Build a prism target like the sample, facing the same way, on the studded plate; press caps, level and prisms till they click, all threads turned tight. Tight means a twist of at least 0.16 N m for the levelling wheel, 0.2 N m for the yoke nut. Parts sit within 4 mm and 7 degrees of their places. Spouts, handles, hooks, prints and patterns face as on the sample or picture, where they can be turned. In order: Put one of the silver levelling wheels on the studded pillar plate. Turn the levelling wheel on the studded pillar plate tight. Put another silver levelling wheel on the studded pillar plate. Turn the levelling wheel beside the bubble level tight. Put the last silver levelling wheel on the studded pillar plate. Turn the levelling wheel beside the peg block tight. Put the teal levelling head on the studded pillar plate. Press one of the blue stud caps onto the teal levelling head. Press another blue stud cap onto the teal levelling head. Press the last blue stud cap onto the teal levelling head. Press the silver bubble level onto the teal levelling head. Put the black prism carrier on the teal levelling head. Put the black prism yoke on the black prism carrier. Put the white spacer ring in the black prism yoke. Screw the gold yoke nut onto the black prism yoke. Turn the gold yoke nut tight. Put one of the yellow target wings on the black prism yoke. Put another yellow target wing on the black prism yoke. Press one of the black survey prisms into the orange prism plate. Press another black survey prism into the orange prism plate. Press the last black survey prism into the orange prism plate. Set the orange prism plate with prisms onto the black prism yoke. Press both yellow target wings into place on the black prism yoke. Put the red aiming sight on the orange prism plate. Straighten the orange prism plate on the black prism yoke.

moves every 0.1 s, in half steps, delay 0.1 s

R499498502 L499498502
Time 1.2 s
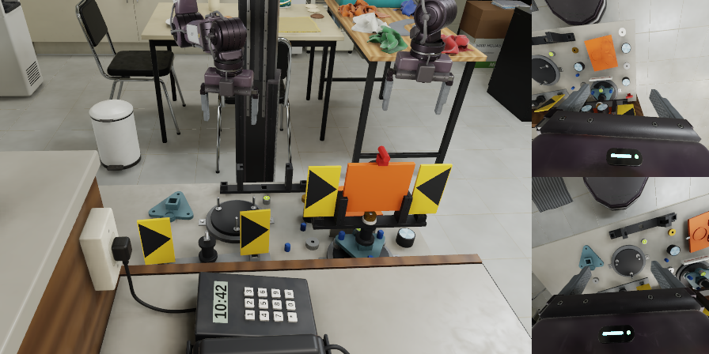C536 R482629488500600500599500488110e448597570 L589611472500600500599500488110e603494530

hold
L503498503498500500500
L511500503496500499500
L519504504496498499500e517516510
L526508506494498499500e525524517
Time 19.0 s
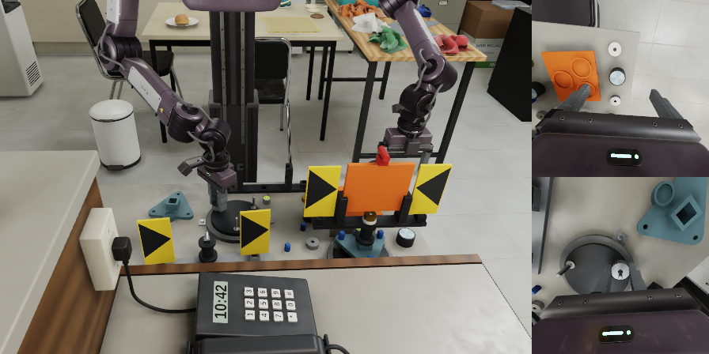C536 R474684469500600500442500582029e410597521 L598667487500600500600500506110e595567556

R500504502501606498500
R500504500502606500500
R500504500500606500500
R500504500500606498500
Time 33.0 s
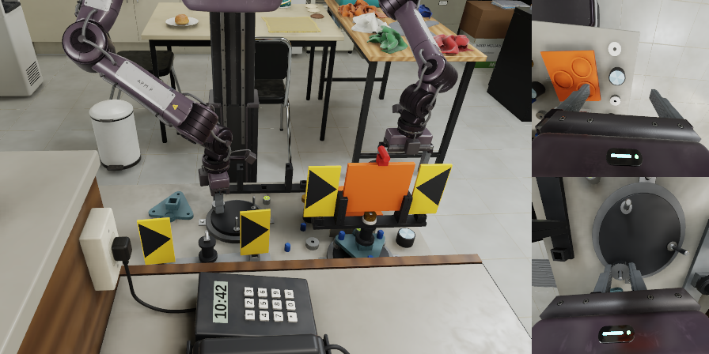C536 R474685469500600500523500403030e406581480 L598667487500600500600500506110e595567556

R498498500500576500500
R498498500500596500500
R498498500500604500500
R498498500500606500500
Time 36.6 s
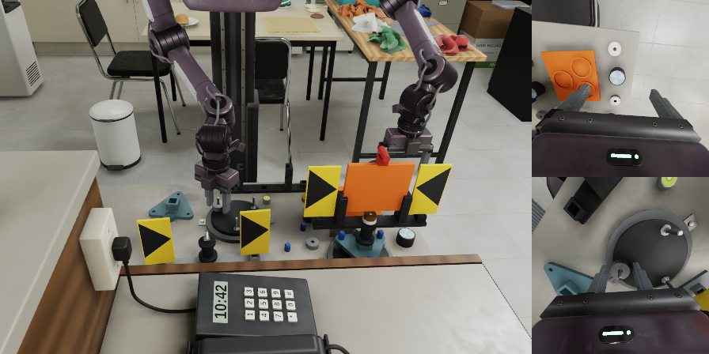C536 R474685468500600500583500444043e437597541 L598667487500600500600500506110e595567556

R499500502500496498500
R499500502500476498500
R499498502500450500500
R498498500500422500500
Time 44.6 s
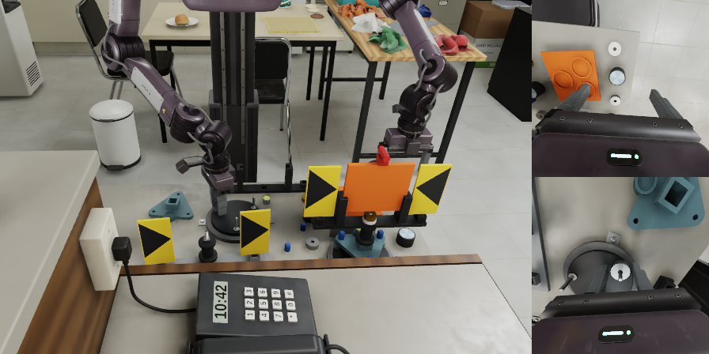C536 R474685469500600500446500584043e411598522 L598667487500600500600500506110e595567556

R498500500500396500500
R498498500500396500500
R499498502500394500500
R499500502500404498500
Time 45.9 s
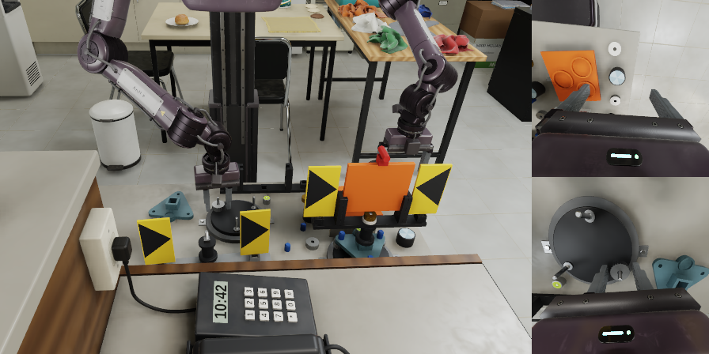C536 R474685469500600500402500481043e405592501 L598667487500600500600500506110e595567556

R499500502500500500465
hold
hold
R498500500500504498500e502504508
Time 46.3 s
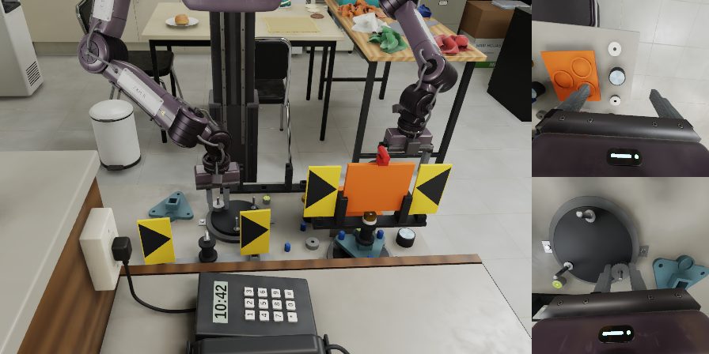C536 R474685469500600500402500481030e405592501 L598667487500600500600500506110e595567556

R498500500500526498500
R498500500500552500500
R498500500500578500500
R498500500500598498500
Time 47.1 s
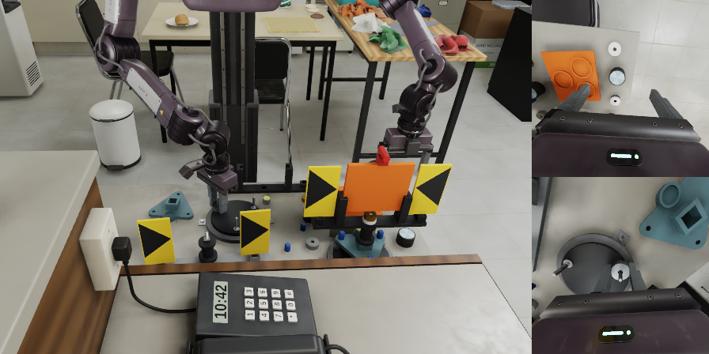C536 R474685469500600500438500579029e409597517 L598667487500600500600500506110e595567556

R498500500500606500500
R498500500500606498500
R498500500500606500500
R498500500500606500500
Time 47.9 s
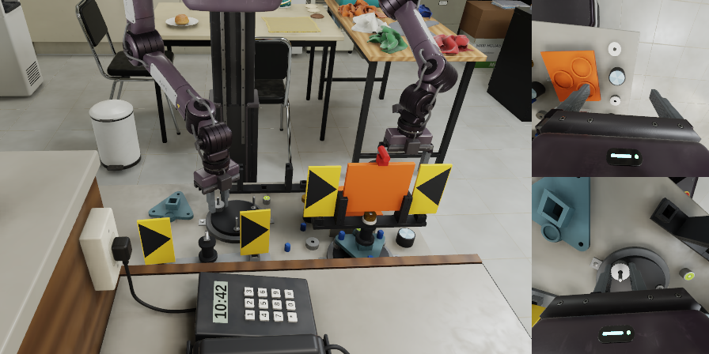C536 R474685469500600500584500554029e421598535 L598667487500600500600500506110e595567556

R498500500500608500500
R498500500500608498500
R498500500500606500500
R498500500500598500500e547494507
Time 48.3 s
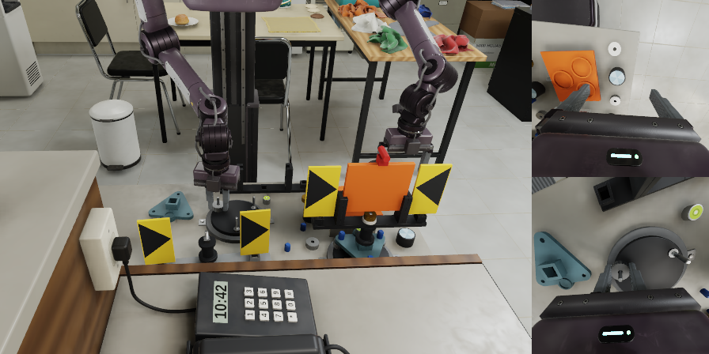C536 R474685469500600500597500474029e431598539 L598667487500600500600500506110e595567556

R498500500500560498500
R498500500500520500500
R498500500500502500500
hold
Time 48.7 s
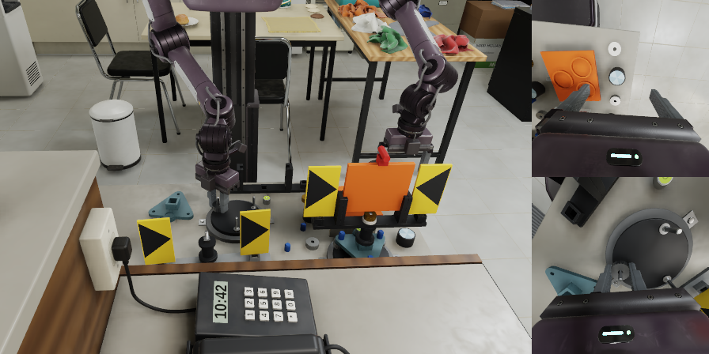C536 R474685469500600500580500440029e438597541 L598667487500600500600500506110e595568556

R498500500500498500514
hold
hold
hold
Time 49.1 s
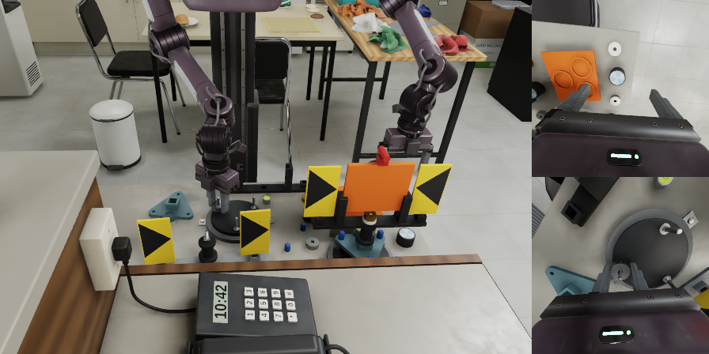C536 R474685469500600500580500440041e438597541 L598667487500600500600500506110e595567556

R499500502500496498500
R499498502500474498500
R499498502500448500500
R498500500500424500500
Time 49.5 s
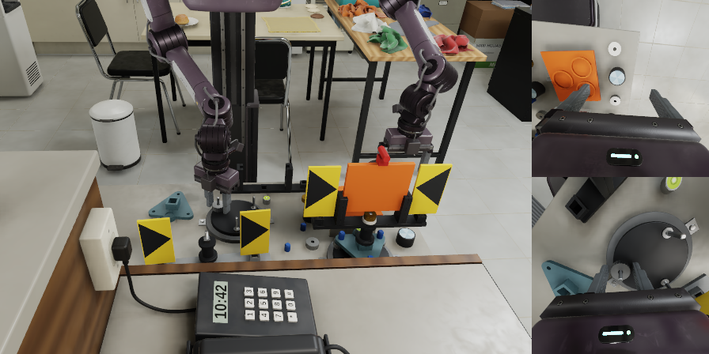C536 R474685469500600500588500453043e436597541 L598667487500600500600500506110e595567556

R498500500500404500500
R499498502500396500500
R500498500500394498500
R499500502500394498500
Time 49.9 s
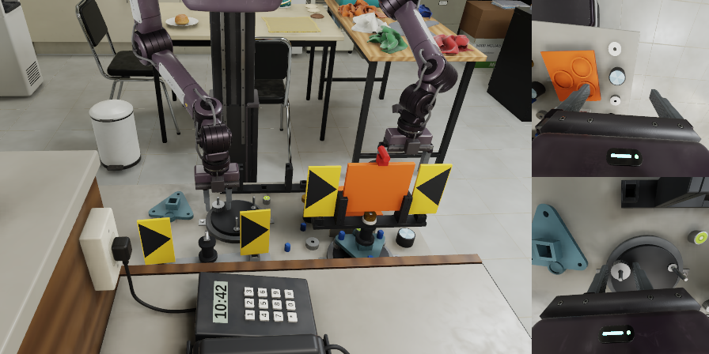C536 R474685469500600500597500525043e426598538 L598667487500600500600500506110e595567556

R499500502500396500500
R498498500500396500500
R498500500500396498500
R500500502500394498500
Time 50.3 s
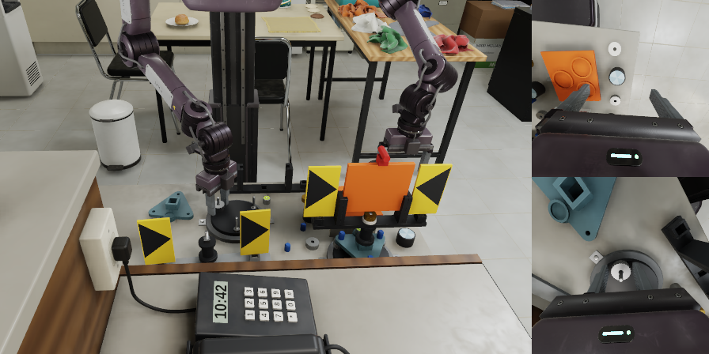C536 R474685468500600500548500588043e418599532 L598667487500600500600500506110e595567556

R499498502500396500500
R499498502500394500500
R499500502500394500500
R498500500502396500500
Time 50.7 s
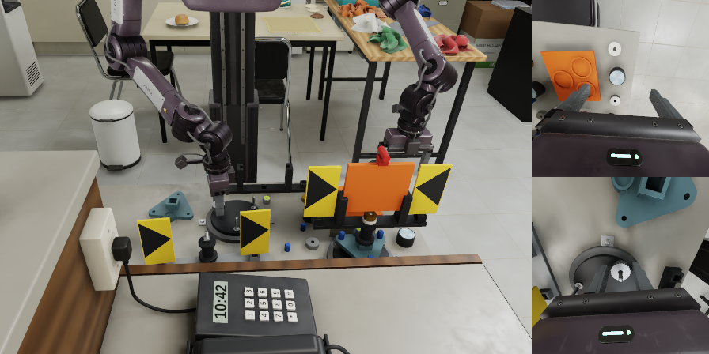C536 R474685469500600500468500595043e412598524 L598667487500600500600500506110e595567556

R498498500502396500500
R499498502500396498500
R499500502500396498500
R499500502500396500500
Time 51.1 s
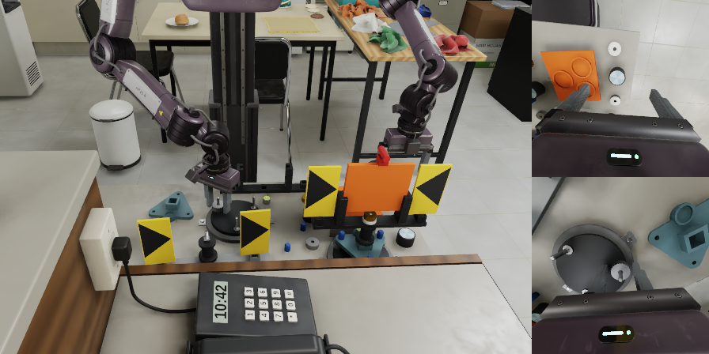C536 R474685469500600500409500541043e407596512 L598667487500600500600500506110e595567556

R498498500500404500500
R498498500502440500500
R499500502502480500500
hold
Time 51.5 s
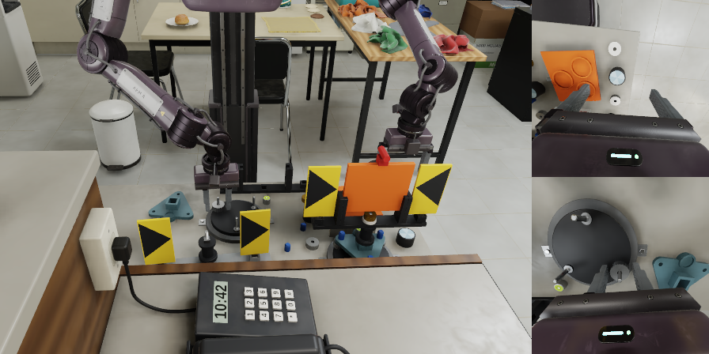C536 R474685468500600500401500485043e405592500 L598667487500600500600500506110e595567556

hold
R498498500500502500460
R498498500500500500460
R498500500500500500460
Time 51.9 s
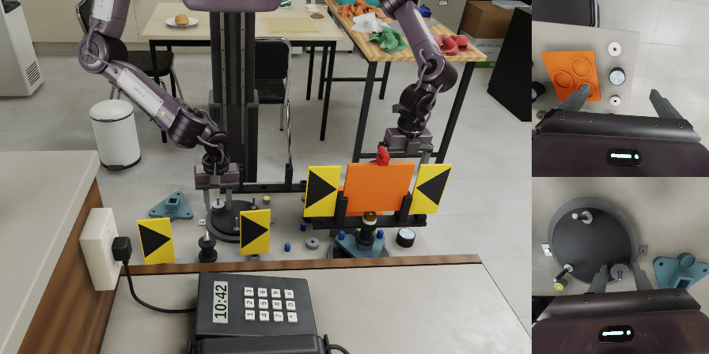C536 R474685469500600501401500485043e405592500 L598667487500600500600500506110e595567556

hold
R499498502498500499460
hold
R499498502500504500500
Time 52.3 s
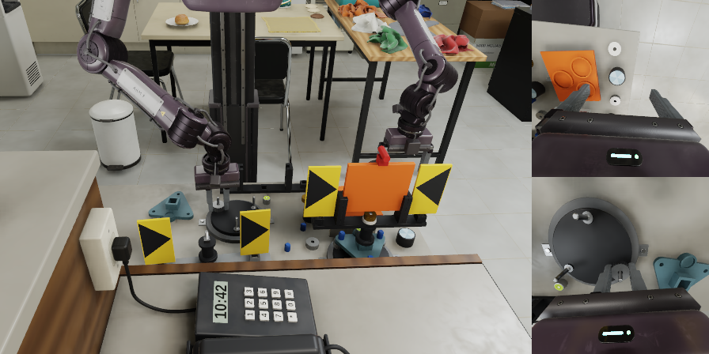C536 R474686469500600500401500485030e405592500 L598667487500600500600500506110e595567556

R499498502500526500500
R499498502500552500500e506514534
R499498502500578500500
R499498502500598500500
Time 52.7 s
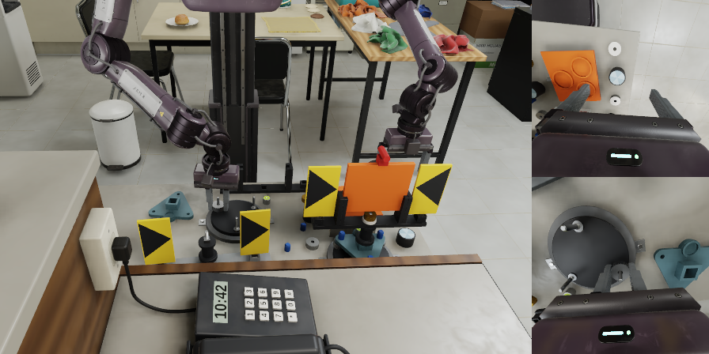C536 R474686469500600500401500513029e406593504 L598667487500600500600500506110e595567556

R499498502500606500500
R499498502500606500500
R498498500500606500500
R498498500500608500500
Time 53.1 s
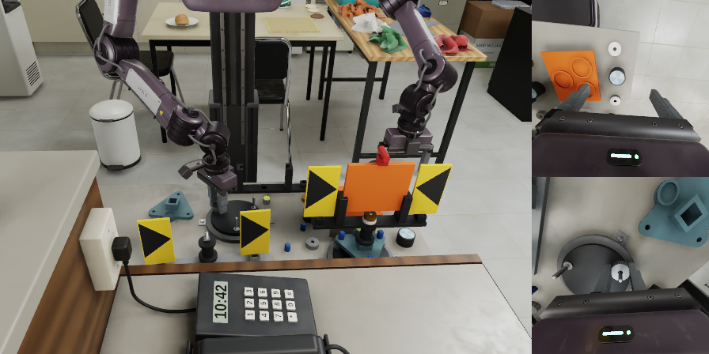C536 R474686469500600500441500581029e408597516 L598667487500600500600500506110e595567556

R498498500502608500500
R500498500502606500500
R500498500500606500500
R500498500502606500500
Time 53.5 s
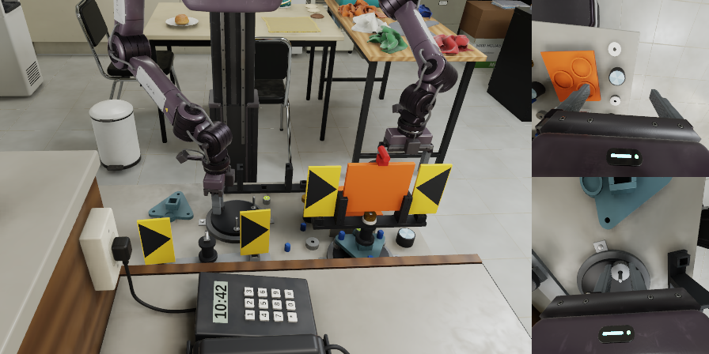C536 R474686469500600500520500598029e413598527 L598667487500600500600500506110e595568556

R500498500502606500500
R500498500500606500500e541500531
R498498500500606500500
R498498500501600498500
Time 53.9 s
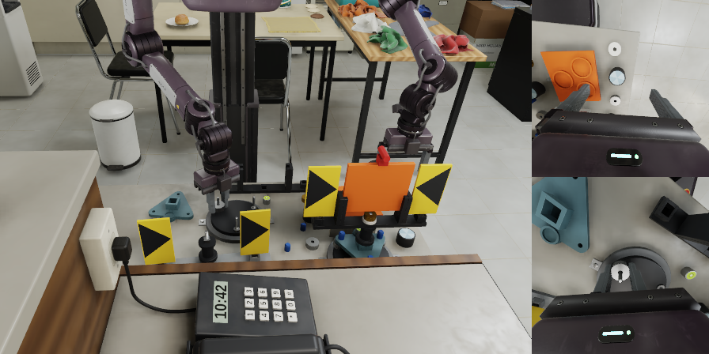C536 R474686469500600500580500560029e420599534 L598667487500600500600500506110e595568556

R498498500500566500500
R498500500500524500500
hold
hold
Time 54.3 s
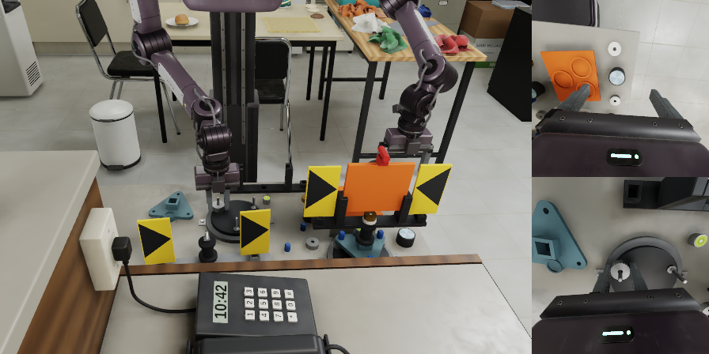C536 R474686469500600500598500518032e426598537 L598667487500600500600500506110e595568556

R499500502500502500512
hold
hold
hold
hold
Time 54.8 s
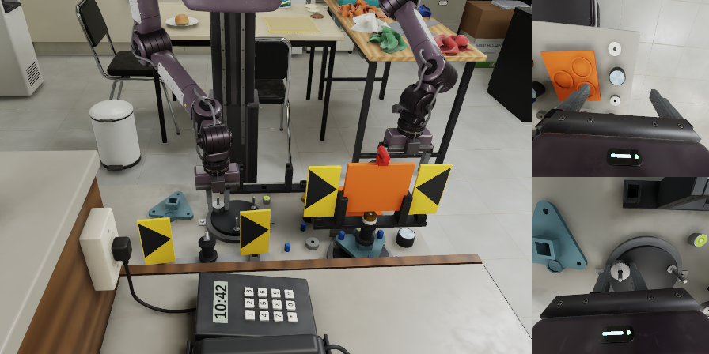C536 R474686469500600500599500517037e426598537 L598667487500600500600500506110e595568556

hold
R499498502
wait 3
R498474500 L496504484500496500460
R496444501 L495510464500490500460
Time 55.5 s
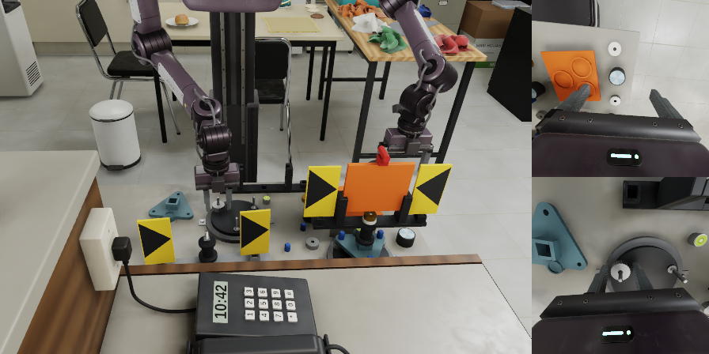C536 R474686469500600500599500517044e426598538 L598667487500600500600500506110e595568556

R485422499 L497520445500482500460
R467412500 L497530435500476500500
R437426497 L493540438500476498460
R412448495 L493544446500478498460
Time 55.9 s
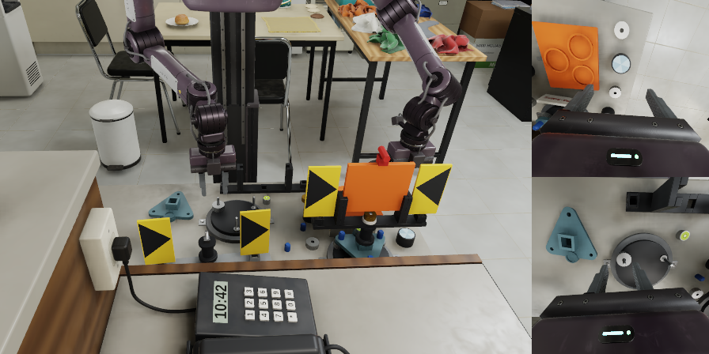C536 R471670468500600500599500517044e419598540 L598672476500600500598500519089e592575546

R398470496 L495538464498484500500
R392488495 L498530484498490500500
R392502495 L499516496
R391512493
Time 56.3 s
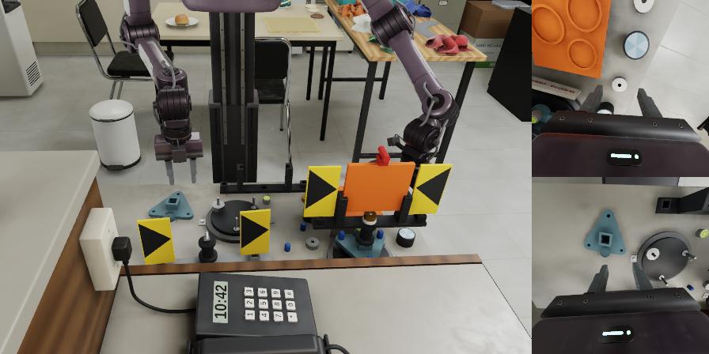C536 R449662467501600500599499517044e417595550 L597681467500600500595500531056e587581536

R393516493
R400518494
R419516495
R442510498
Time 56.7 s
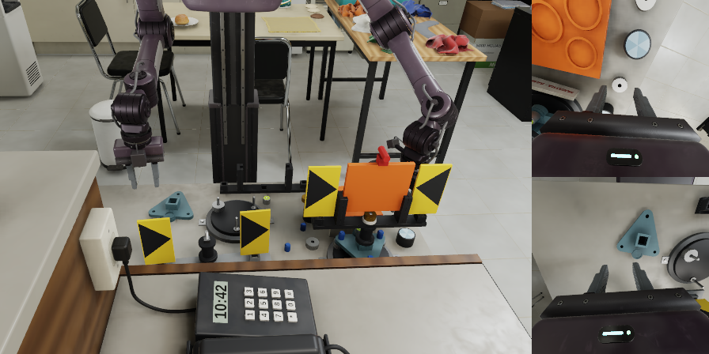C536 R426665465501600500599499517044e427594554 L597681467500600500595500531049e587581536

R469504499
hold
hold
hold
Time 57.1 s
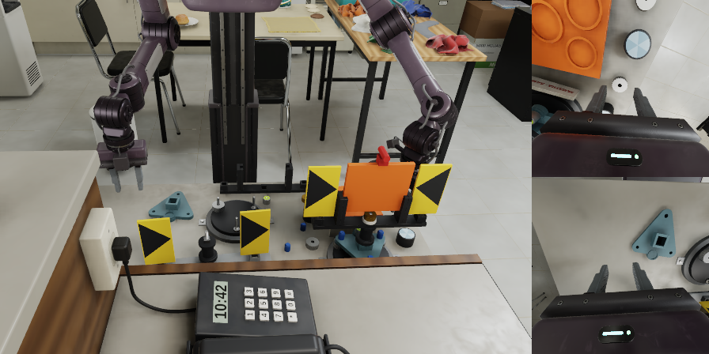C536 R419667464500600500599500517044e430594552 L597681467500600500595500531049e587581536

L498506500500492500500
R499500502500502500500 L496516501500486500500
L496528501500484498500
L496536501500484498500
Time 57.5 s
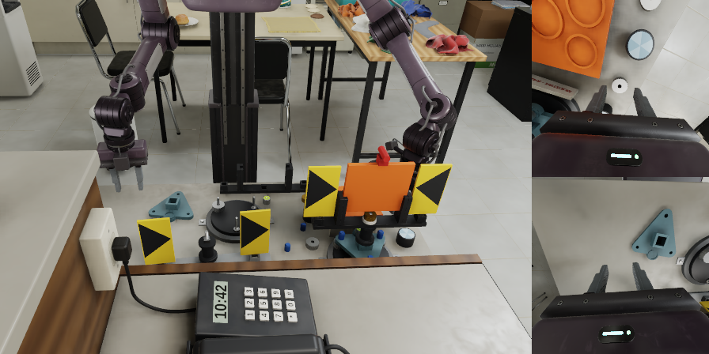C536 R419667464500600500599500516044e430594553 L597683467500600500593500537049e586582535

L498534500500490500500
L498526500
L499514502
hold
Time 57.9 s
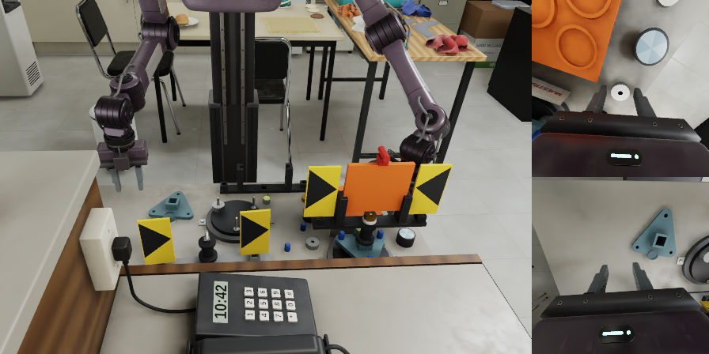C536 R419667465500600500599500516044e430594553 L597691466500600500590500544049e583585533

hold
L499496502500500498460
L499498502500500500460
L498498500500500500460
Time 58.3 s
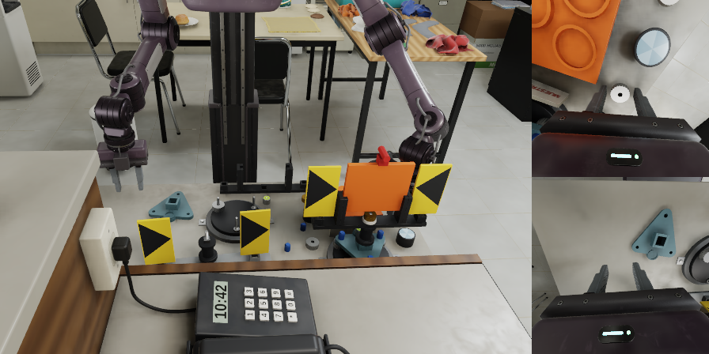C536 R419667465500600500599500516044e430594553 L597691466500600500590500544049e583585533

hold
hold
L499498502500500500460
hold
